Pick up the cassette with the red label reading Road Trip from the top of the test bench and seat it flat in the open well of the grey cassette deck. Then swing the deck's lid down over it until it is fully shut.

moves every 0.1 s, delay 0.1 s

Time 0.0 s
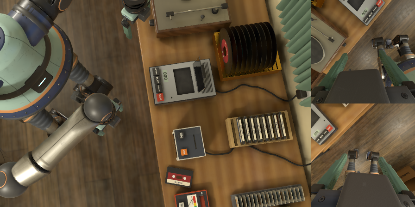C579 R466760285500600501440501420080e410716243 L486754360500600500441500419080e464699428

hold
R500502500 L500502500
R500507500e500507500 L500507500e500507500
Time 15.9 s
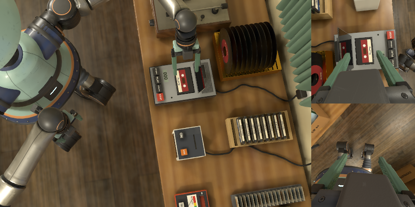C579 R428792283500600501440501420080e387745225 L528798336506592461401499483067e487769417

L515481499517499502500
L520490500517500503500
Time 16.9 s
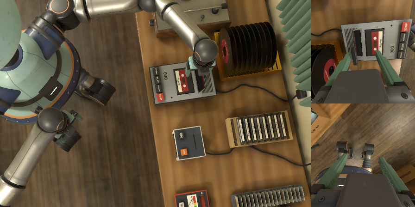C579 R429792283500600501440501420080e387745225 L536799335500600500402500483059e496763387

L476502496e497498513
L477504496500500500491
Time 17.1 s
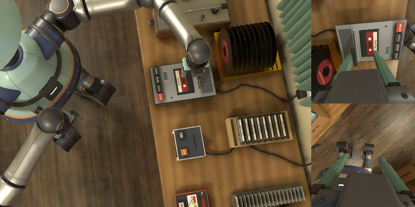C579 R428792283500600501440501420080e387745225 L531799334500600500402500483050e496762390

L479508496
L481512497500500501490
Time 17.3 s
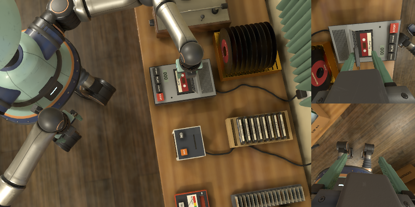C579 R429792283500600501440501420080e387745225 L527800333501600500402501483042e495762393

L483515497
L485517497499500501492
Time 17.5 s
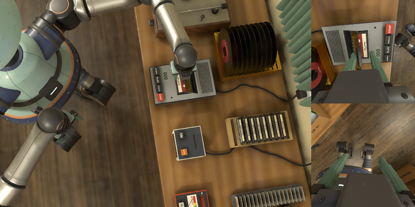C579 R429792283500600501440501420080e387745225 L523804332500600501402500483032e495763394

L487519498
L489520498
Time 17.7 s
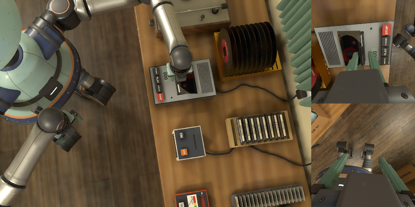C579 R428792283500600501440501420080e387745225 L519807332500600500402500482025e495765396

L491520499
L493518499
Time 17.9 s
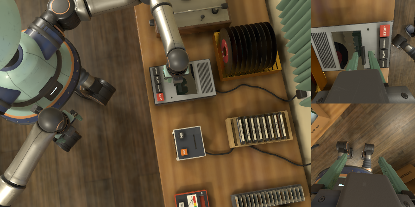C579 R428792283500600501440501420080e387745225 L517812331500600500402500482025e495767397

L496514499
L498510499
